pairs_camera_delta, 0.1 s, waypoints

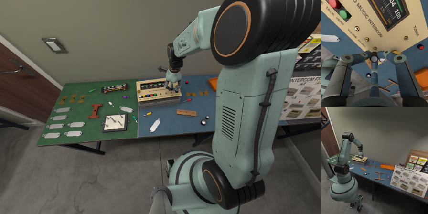R 76 -126 703, 0 51 86, 86 -44 26, 16, tips 0 -17 146, 14 8 146, -14 8 146. Base. Head -5 60. Camera 713, 0 -50 -87

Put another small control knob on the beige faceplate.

position x=+0 y=+13 z=+25 rotation rx=+0.2 ry=-0.6 rz=-0.8 grip=-14 thumb thumb_x=+0 thumb_y=+11 thumb_z=-6 index index_x=-17 index_y=-9 index_z=-10 middle middle_x=+16 middle_y=-9 middle_z=-10 | base forward=+0 left=+0 turn_left=+0.0 | head pan=-0.2 tilt=-0.2
